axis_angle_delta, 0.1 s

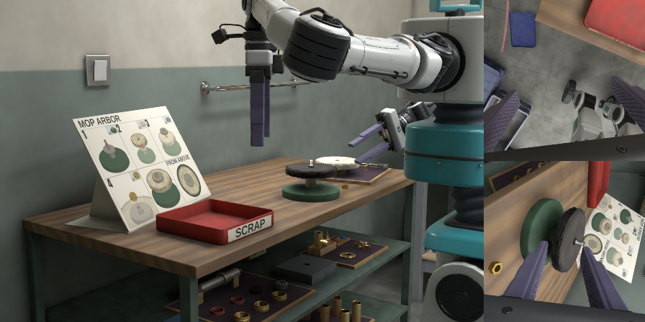R 436 -292 944, 42 80 -42, 20 37 91, 46. L 319 371 1075, 0 0 -100, 50 -87 0, 128. Base. Camera -359 1329 1227, 60 -79 -17, -80 -60 -1

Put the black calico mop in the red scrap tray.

right position: 0.8 0.9 -2.4; rotation: 0.65 -0.39 -0.65 10.7
left position: 0.0 0.0 0.0
base: 0.0 0.0 0.0
